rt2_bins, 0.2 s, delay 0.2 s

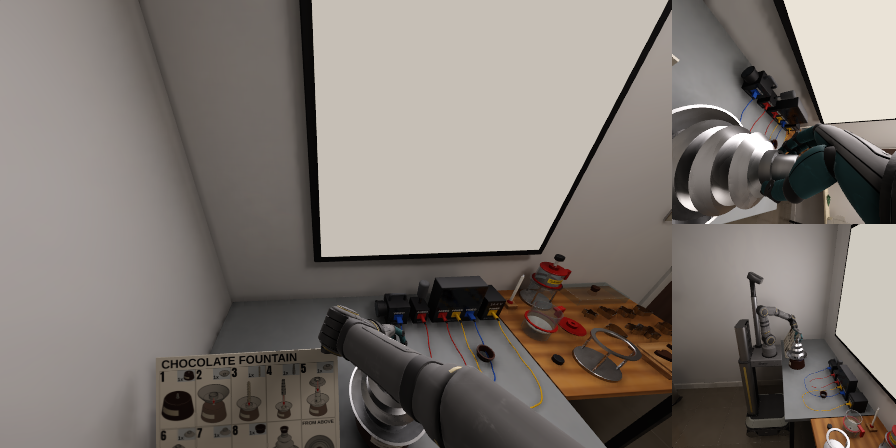R 320 5 277, -27 -40 -87, 82 -57 1, 40, tips 14 18 105, 19 68 106, 3 73 105. Base. Camera 30 154 783, 88 -5 -47, -6 -100 0

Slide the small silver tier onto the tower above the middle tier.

0 128 128 129 128 128 128 175 128 128 128 128 128 128 128 128 128 128 128 128
